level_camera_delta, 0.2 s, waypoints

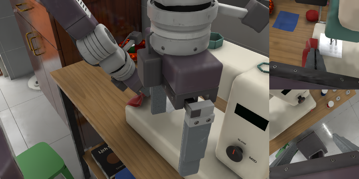R 44 263 243, 0 100 0, 24 0 -97, 110. L 19 432 568, 40 81 43, 58 14 -80, 2. Camera 536, -2 60 80, 100 4 0

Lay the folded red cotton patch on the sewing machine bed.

R500500500500499500500 L517506476519500515502
